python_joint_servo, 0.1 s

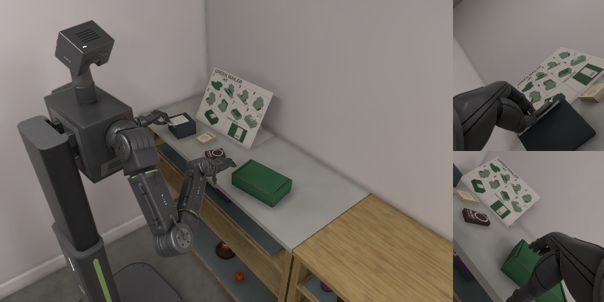R joints -15 41 -11 136 5 -55 36, 430 -221 120, 35 4 -94, 93 10 35, 81, tips 12 -11 103, 18 88 105, 3 89 106, -10 90 102, -24 88 86. L joints 7 57 -40 95 -96 -26 150, 548 297 87, 77 -18 -62, -60 15 -79, 0, tips 12 -35 104, 18 -44 104, 3 -44 105, -11 -43 102, -23 -41 92. Torso joints 833. Base. Camera -355 -1020 1053, 57 57 -59, 70 -71 0
right.servo_j([-0.269, 0.719, -0.193, 2.373, 0.091, -0.960, 0.636])
right.gripper.move(0.081)
right.move_thumb(0.012, -0.011, 0.103)
right.move_index(0.018, 0.088, 0.105)
right.move_middle(0.003, 0.089, 0.106)
right.move_ring(-0.010, 0.090, 0.102)
right.move_little(-0.024, 0.088, 0.086)
left.servo_j([0.119, 0.986, -0.697, 1.656, -1.680, -0.453, 2.611])
left.gripper.move(0.000)
left.move_thumb(0.012, -0.035, 0.104)
left.move_index(0.018, -0.044, 0.104)
left.move_middle(0.003, -0.044, 0.105)
left.move_ring(-0.011, -0.043, 0.102)
left.move_little(-0.023, -0.041, 0.092)
torso.move(0.833)
base.move(0.000, 0.000, 0.000)

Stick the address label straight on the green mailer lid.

right.servo_j([-0.273, 0.719, -0.191, 2.377, 0.090, -0.959, 0.637])
right.move_thumb(0.012, -0.011, 0.104)
right.move_index(0.018, 0.089, 0.105)
left.servo_j([0.054, 1.050, -0.625, 1.773, -1.473, -0.416, 2.435])
left.move_thumb(0.014, -0.048, 0.098)
left.move_index(0.017, -0.037, 0.102)
left.move_middle(0.004, -0.036, 0.101)
left.move_ring(-0.010, -0.039, 0.100)
